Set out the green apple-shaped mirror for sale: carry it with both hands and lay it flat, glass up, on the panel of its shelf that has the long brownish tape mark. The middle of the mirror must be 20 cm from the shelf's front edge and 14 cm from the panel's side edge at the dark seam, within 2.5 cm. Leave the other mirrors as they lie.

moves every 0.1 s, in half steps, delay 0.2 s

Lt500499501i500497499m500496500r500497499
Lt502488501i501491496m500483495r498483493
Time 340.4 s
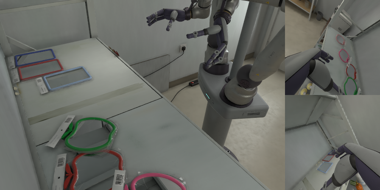C537 R522607535433536435427487567105t516488636i528615637m506616638r482616634 L553597441414537466450447568106t517512636i528385637m506384638r482384634

Lt504477503i501493497m500482495r498483493
Lt505460503i501493497m500482494r498484493
Lt504461499i501492496m500483492r499490495
Lt505459493i501490495m500485493r499492496
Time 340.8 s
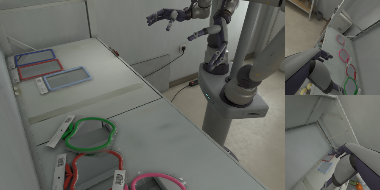C537 R522607535433536435427487567105t516488636i528615637m505616638r482616634 L553597441414537466450447568106t519496638i529378634m506368634r481369628

Lt505461488m500488494r499494497
Lt505467487i501493496m500492497
Lt503476488i501493496m500494497
Li501494495m500494497
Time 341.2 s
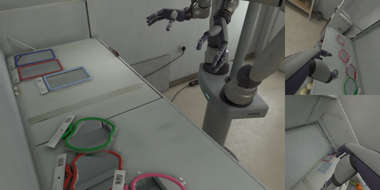C537 R522607535433536435427487567105t516488636i528615637m505616638r482616634 L553597441414537466450447568070t525446631i530368629m505351626r480359623

Li501494495m500494496
Li501494495m500495497
Li501492494m500495497
Rt500501501i500504499m500504500r500504499 Lt496499500i501489490m500496498
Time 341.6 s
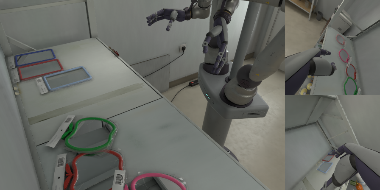C537 R522607535433536435427487567105t516488636i528615637m506616638r482616634 L553597441414537466450447568060t527428622i531360624m505343622r480358623

Rt503512501i501509496m500517495r498517493 Lt496500500i501490491m500496497
Rt504523503i501507497m500518495r498517493 Lt496501501m500495496
Rt505540503i501507497m500518494r498517492 Lt497503502
Rt504539499i501508496m500517492r499510495
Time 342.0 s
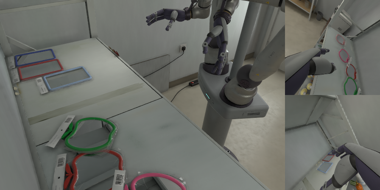C537 R522607535433536435427487567105t518495637i529620635m506625636r481626630 L553597441414537466450447568068t524428622i533348614m506338619r480358623

Rt504541493i501510495m500515493r499508496 Lt499504503m500499499
Rt505539488m500512494 Lt500504503
Rt505533487i501507496m500508496r500503499 Lt499503503
Rt504524489i501507496m500507497 Lt499503503
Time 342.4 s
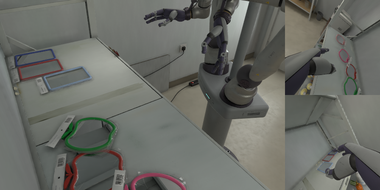C537 R522607535433536435427487567080t523542635i530630630m505646627r480640624 L553597441414537466450447568075t522432624i533347612m505335616r480358623

Rt502513492i501506495m500506497 Lt499503502
Ri501506495m500505497 Lt499503503
Ri501506495m500506496
Rt499501499i501506495m500505497 Lt500501501
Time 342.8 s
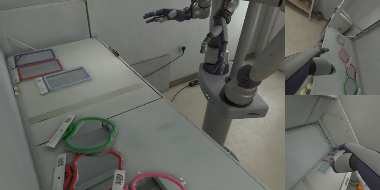C537 R522607535433536435427487567059t528571623i531638625m505655623r480642623 L553597441414537466450447568078t521436628i533347612m506335616r480358623

Rt495501500i501506495m500504497 Lt500501501
R495500490t495500500i501507494m500504497 L491502495500502504500t500500499
R487502472501496498500t496499501i501508492m500504497 L479506488499502508500t501498499
R480504452501494496500t498497502 L466510478497506514500t501497498
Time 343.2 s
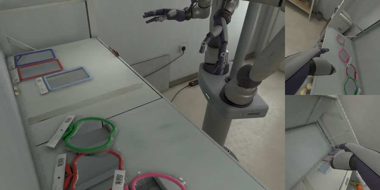C537 R522607535433536435427487567064t525572621i532646619m505661619r480642623 L553597441413537466450446568080t520438630i533347612m506335616r480358623

R473506438503494497500m500503498 L453512471493510519500t501496497
R471508426503492497500t499496503 L447516464489512522500t499498498
R468512423501490496500t499496503m500501499 L445520466485514522500t499498498
R470512424501490498500t498496503 L445522464481518521500t500498498
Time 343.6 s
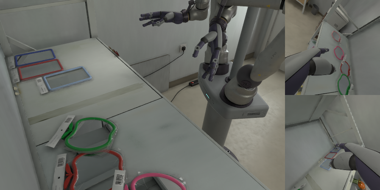C537 R518608525436539433425487565072t522570623i533653613m505665616r480642623 L546598437409527469459444572078t521435628i533347612m505335616r480358623

R469514426501492496500t498497503 L445524464480522518500t501498499
R470516428503492497500t498497503 L447524464480522514500t501499500
R471518431503492497500 L448524467479522509500t501500501
R472518433501492498500t499498502 L448524467478524507500t500502502
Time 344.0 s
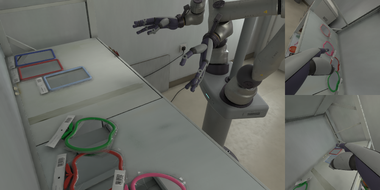C537 R510611507443542429420489559078t520565627i533653613m506666615r480642623 L532602429402507480480451585075t521432625i533347612m506335616r480358623

R472518433501492498500t501499501 L451526466479526505500t500503502
R473518436501492496500 L453526467480526501500t500503502
R473520438501492496500 L453526467482528497500t500503502
R474522440503492499500t500501499 L452528469482528495500
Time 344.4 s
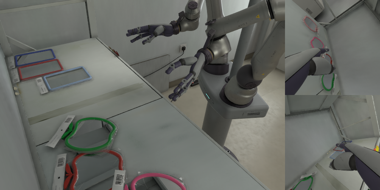C537 R504615491448544427416489553080t520563629i533653613m505666615r480642623 L521607422400500499499465594077t521434627i533347612m505335616r480358623

R475522439503492499500t500502498 L453528467484528496500
R478520442501494496500t501503498 L456526470484526496500t499501500
R476522446501494496500t502503498 L458526471485526494500t499500500
R476524446501494498500t502503498 L456528470486528492500t500499499
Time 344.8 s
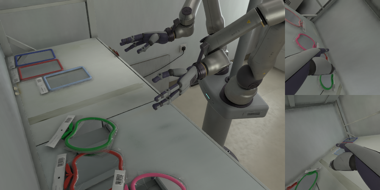C537 R499620478453547425413490548078t520565628i533653613m506666615r480642623 L510612416402504520518478596079t521436629i533347612m505335615r480358623

R478524446501494498500t501501499 L458526471486526492500t501498498
R480524447501494498500t499500500 L458528471486526492500
R479524449501494498500 L457528473487526495500t501498498
R479524449503494499500t498499501 L459526473489526496500t501498499
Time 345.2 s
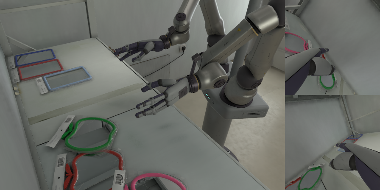C537 R494625466458548423411491544076t522567626i533653613m506666615r480642623 L501619411409513539537487592078t521435627i533347612m505335615r480358623

R478526451503494497500t499499501 L459528473487528495500
R479526449501494496500t499498501 L459528473487528495500t499500500
R477528448501494498500 L455530472487530495500t498501501
R479528449501494498500t500499501 L457530473484530496500t499502501
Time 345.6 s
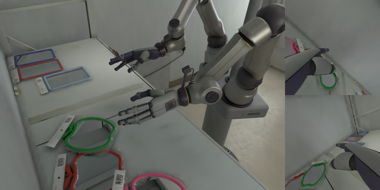C537 R489630455462551423409492540077t520566627i533653613m506666615r480642623 L492625406419522555555494583076t522433626i533347612m506335615r480358623

R480528452501494498500t501500500 L459530473484528496500t500502501
R480528452501494498500 L459530473484528496500t499502501
R478530451501494498500 L458532475482528497500t499501501
R478530451501494498500 L459532478482526497500t500500501
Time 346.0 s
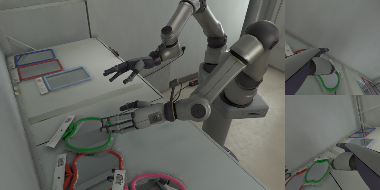C537 R485637443466552421407493536078t520565628i533653613m506666615r480642623 L484632400435532568572500569078t521435627i533347612m505335616r480358623

R478530451501494498500t500501500 L459532478480524496500
R480530452501494498500 L461532478479520498500t500501500
R481530454501494498500t501500500 L463532479481518499500t499501500
R485526462501496498500t499499500 L470528484484514498500t500500499
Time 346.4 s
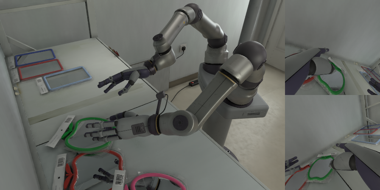C537 R480643432471553421405495532077t521565628i533653613m505666615r480642623 L476640395450545574584506553078t521435628i533347612m505335615r480358623

R486522471501498498500 L475524486487508499500t501498499
R491514479t499500500 L482514491491504501500
R495506490500498500500t501501499
L500500500500500500500
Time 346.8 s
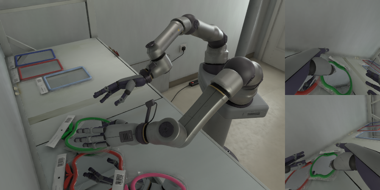C537 R477649425473555421404496529078t520565628i533653613m506666615r480642623 L470646392457554573589511544078t521435628i533347612m506335615r480358623

Rt501500500 L500500500
Rt500501500
Rt500500501 Lt500501500
R496506499t500499501 L496508499
R491516495501498498500 L490518498498500499500
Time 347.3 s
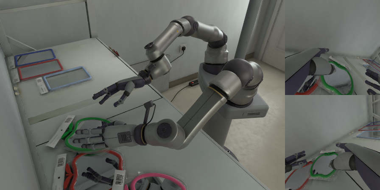C537 R477649424474555420404496528077t521566627i533653613m506666615r480642623 L469647392458554573589511544077t521434627i533347612m505335615r480358623

R484532492503498497500 L486534499497500497500t499500500
R482544491 L485546501497500497500t500500501
R484550492503498499500 L486552499
R490546494503498499500 L492548499498500499500
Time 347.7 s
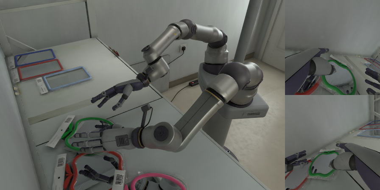C537 R475654423475556421404496527078t521565628i533653613m506666615r480642623 L467652391459556572589510544078t521435627i533347612m505335615r480358623

R493540495 L494542500t500501501
R497530497 L498530499
R497518501 L500520500t499501500
R499514502 Lr500501501
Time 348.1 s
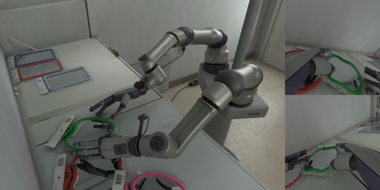C537 R473662421476557422404497526078t521565628i533653613m505666615r480642623 L465661391459557571589510544078t521435628i533347612m505335615r480358623

Rt500501499r500499499 Lt500499499
Rr500500499 Lt501498498r500502501
Rr500500499 Lt500498498
R501508498 L499506502505500493500t501498499
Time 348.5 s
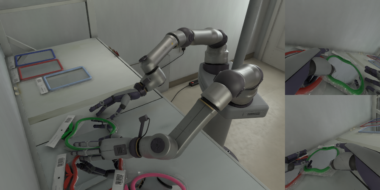C537 R473663421475557422404495526078t521565628i533653613m506666615r480642623 L465662391458557570589513543079t520436628i533347612m506335615r480358623

R500504494r500500501 L501498503t501498499
R499500487 L502492507t500499500r500500501
R498498482r500496504 L502488511t500501500
R497498480r501495504 L502492516t500501501r500499500
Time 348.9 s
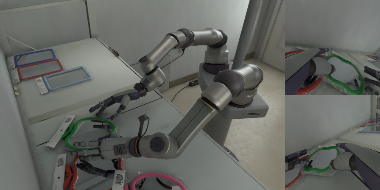C537 R472664421475557422404495527077t521566627i533653613m505666615r480643621 L465661391458558570589512543076t521433627i533347612m506335615r480359623

R498500478r501495504 L503498520t500501501
R499502480t500499501 L502502522t499501501r500500499
R498504482r500497502 L501504520t499502501
R499504485r500497502 L501504515r500503501
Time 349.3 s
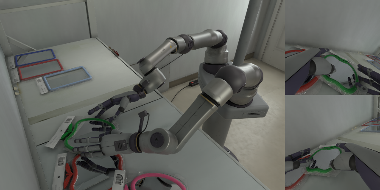C537 R472663416476558422404496527077t521566627i533653613m505666615r480641624 L466660395459557571589510544077t521434627i533347612m505335615r480356622

R502504490t498499501r500497501 L500502511t501501501r501509506
Rr500498500 Lt501500500r502515510
Rt499500500
Rt501500500r501493504 Lt499500500
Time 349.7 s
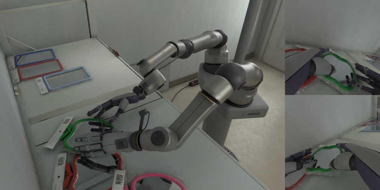C537 R471663415475558423404496528078t520564629i533653613m506666615r479645621 L466661396458557570589510545079t521436628i533347612m505335615r479352617

R504500495t502501499r501487509 Lt499499499
R504494495497494501500r501486509 L499496513502502501500t500499499
R507488494496492505500t501501499r501488509 L499490514503498503500t500499499
R508478495493492508500t501502499 L497484514507498505500t501499499
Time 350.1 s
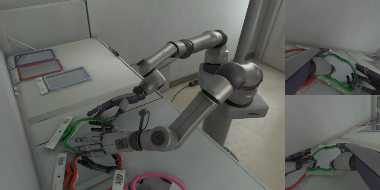C537 R471663415474558422404496529078t521565628i533653613m505666615r479646619 L466660396458557570589510545078t520435628i533347612m505335615r479356620

R509468493491494512500t500501499 L498478512509502505500
R508462490490496513500t499501499r501489508 L499472513510504508500
R508464490490498513500t499500500r501488508 L499472513510502508500
R505466491490498513500r501486509 L499474513510502508500t500500501
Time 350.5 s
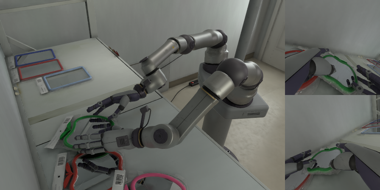C537 R471659415471553420405491528076t522566627i533653613m506666615r480644621 L465656396452553570586512549077t521434627i533347612m506335615r479355620

R508470490493496512500r501486508 L498478512508504507500t500501501
R506482490495494507500t500499501r501488507 L498486512
Rr501490506 L498494512503506503500t499502502
Rr501491505 Lt499501501
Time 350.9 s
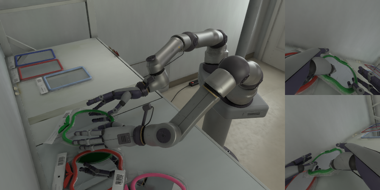C537 R472653415465547419406485531077t521566627i533653613m506666615r480642623 L465651396449547572585513552077t521434627i533347612m505335615r479355620

Rt500499500r501493504 Lt500501501
Rr501494503 L499500513t500501500
R505498498 L502500518t501500500
R506498507499490502500t500501499r501492505 L503500525500502500500t500499499
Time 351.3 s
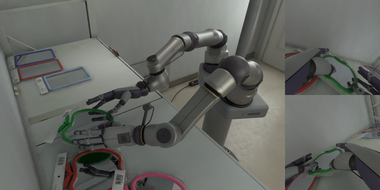C537 R472652415465546418406485532078t521565628i533653613m505666615r480643622 L465650396448546572584514552078t521436629i533347612m506335615r479354619

R507496516499486502500t501501499r501490506 L506500534500500500500
R508498523500486500500r501487508 L508500540502498501500
R508498529500486500500t500501500r501486509 L510500547500496500500t501499499
R509498533498484499500r501488508 L510500551500496500500
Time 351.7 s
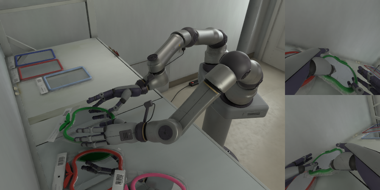C537 R472652419468546417405484528077t521565627i533653613m505666615r480644621 L467650400446546571583513554078t521435628i533347612m506335615r479355619

R510498536498482499500t499500501r501488508 L511500556500496500500
R510498534500482500500t499498501 L511500556500496500500
R509498533500482500500t499498501 L511500554500496500500
R509498531500482500500 L509502553500498500500
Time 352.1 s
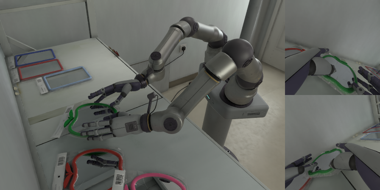C537 R473652428473546415404485522077t521566628i533653613m505666615r480642623 L469650408441545567578513561077t522434627i533347612m505335615r479354619

R509498533499482502500t501500500r501490506 L509500555500498500500t500501501
R508496535499482502500r501492504 L510500557500496500500
R508496535500482500500r501494503 L510500557500494500500t499501501
R508496540500482500500r501495502 L510500562500494500500t498501501
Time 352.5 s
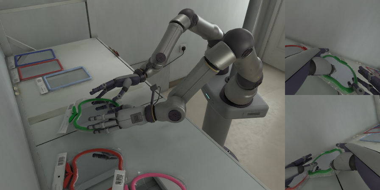C537 R474652437480546413402484514078t520564628i533653613m506666615r480642623 L471650417436545562574513566078t522435628i533347612m506335615r479354619

R509498544498480499500r501493504 L511500565500494500500
R508496552498478499500t500501500r501491506 L513500572498492499500
R509498555500478500500r501488508 L514500574498490499500
R510498557500476500500 L515500577500490500500
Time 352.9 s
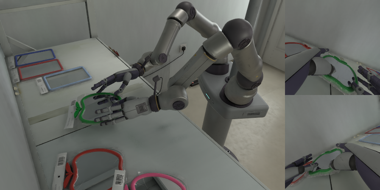C537 R475652448489546412401485505078t521564628i533653613m505666615r480644620 L474650428430545556567513573079t520436629i533347612m505335615r479355620

R511498560498476499500t500499500 L515500579500488500500t501499499
R511498566498474499500t499499500r501489508 L516500586500488500500
R511498566499474502500t500500499 L515500587498488499500t501498499
R510500568499474502500t500501499r501489508 L513500589497486501500t501498498
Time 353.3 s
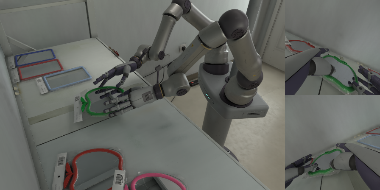C537 R476652463500546411401485493078t521565628i533653613m506666615r480643622 L478650443424545546557513581078t520435628i533347612m506335615r479355620

R510502568498472499500t501502499r501488507 L515502589499486502500t500499499
R510508568499472497500t500502499r501492504 L513508589500488500500
R511516566501472498500t500501500r500497501 L512516586499488497500t500499499
R510528564505472498500r500498500 L512526586500488496500t501500500
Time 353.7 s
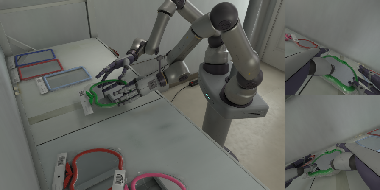C537 R477652479512546412404484478077t521566627i533653613m506666615r480641624 L482651460418545535545513588076t521433627i533347612m506334615r479355620

R510532551510474497500t500499501 L507532569501492492500
R509530538512478496500t500498501r501493504 L505532553501498487500t500501501
R507528522514482497500r501488508 L501528535501502486500t499501501
R507524509514486497500r501487509 L498524523501504487500t499501501
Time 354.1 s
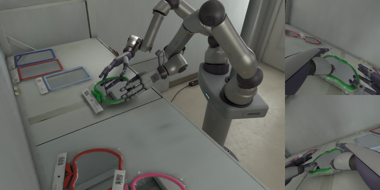C537 R478657492524549416407487465076t521566627i533653613m505666615r479646619 L484656473417549526536512593076t522434626i533347612m505335615r480357621

R508522501510490497500r501488508 L497520514502504490500t500501501
R508518495504492500500r501489508 L496516509500506494500t500501501
R509514493 L495510507t500501501
L493504506
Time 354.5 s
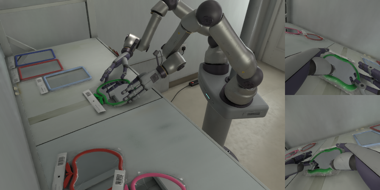C537 R478663497530557423409493459078t521564628i533653613m506666615r480643622 L486662478422557525535507593078t521435628i533347612m505335615r480357621

Rr501490507
Rr501489506
Rt500501500r501490506 Lt499500500
R505502498501492498500r501493504 L498500499t500499499
R499500508r501494503 L506498490
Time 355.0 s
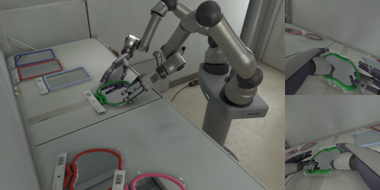C537 R478664497530557424409493459078t521564628i533653613m506666615r480642623 L486663478422558525536507593079t521436629i533347612m506335615r480356621

R492498514t499499500r500496502 L511496483t501499499
R488494519t499499500r500498500 L514494480t501498499
R488482521t500500499r500503497 L514482480t500499499
R488466519t501502499r499506495 L513468484t500499499
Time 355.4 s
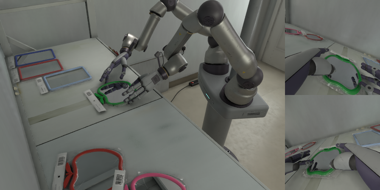C537 R476664499533558425410493456078t521565628i533653613m506666615r480637625 L487663475423558527538508592078t521435628i533347612m506335615r480365626

R497452514r500505498 L513452490
R505440515r500502500 L516440498
R512442513 L518442505
R513452511t500499500 L515452506t500501501
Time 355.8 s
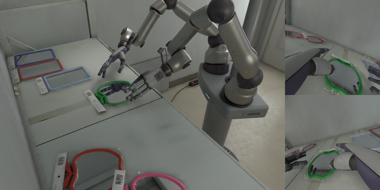C537 R475656503533557425411494455076t521566627i533653613m505666615r480643622 L491654472423557527538507592076t521433627i533347612m506334615r481366627

R508472507 L509472504
R503488503 Lt500501501
Lt498502501
hold
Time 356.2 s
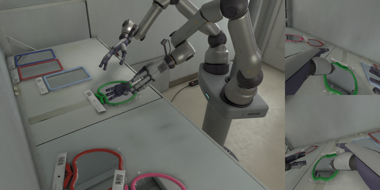C537 R477647505533557425411493456077t521566627i533653613m506666615r480642623 L493646473423557527538507592077t521434627i533347612m506335615r481366627

Rt499489505i498487511m500484513r502483508 L500500500t499512504i498513511m500516513r502519507
R512492509t497450510i494443525m500435522r504460511 L513494505t502548509i494556526m500566523r503533507
R526484521t496446510i495457523m500439520r503465510 L530484512t498553508i495548523m500562520r503528506
R538476534t497448504i497469512m500460507r502483504 L547476518t498550504m500539508r501511501
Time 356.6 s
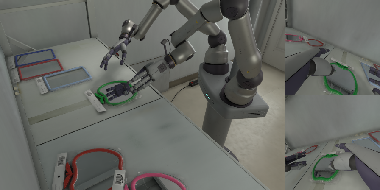C537 R477647505533557425411494455077t521564628i532651615m506663618r480639624 L494646473423557527538507592078t520438629i532349615m506337618r481370629

R542474540t500464500i500500502m500497500r500502500 L554472521t502534500i500503502m500505499r500497500
R544470541t498474498i501507500m500510500r499509500 L556472522t498525499i501494501m500490499r499489499
R544472536r499508500 L552474520t497516498i501493500m500490499
R537478532t498492498i500504499 L545476517t496509498i501495500r499493500
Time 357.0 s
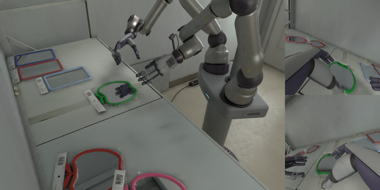C537 R486642513533557425411493456093t518499638i528609638m506609638r483610634 L504641477423557527538507592090t520500638i528394638m506393638r483393634

R529484524t500497499 L535482514i500495499m500497500
R518490515 L521490508
hold
hold
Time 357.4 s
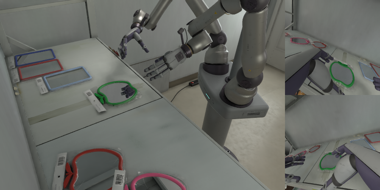C537 R492638519533557425411493456105t516487636i528614637m505615638r482616634 L512636481423557527538507592106t517512636i528387638m506385638r482384634

hold
hold
hold
hold
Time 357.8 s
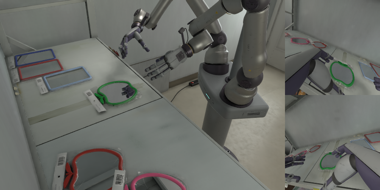C537 R493637519533557425411494455105t517488635i528615637m505615638r482616634 L513636481423557528538507592106t517513636i528385637m505384638r482384634

hold
hold
hold
hold
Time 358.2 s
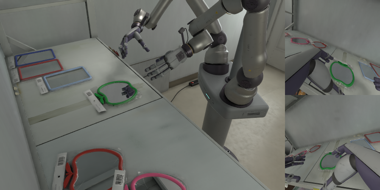C537 R493637519533557425411494455105t517488635i528615637m506615638r482616634 L513636481423557528538507592106t517513636i528385637m506384638r482384634

done
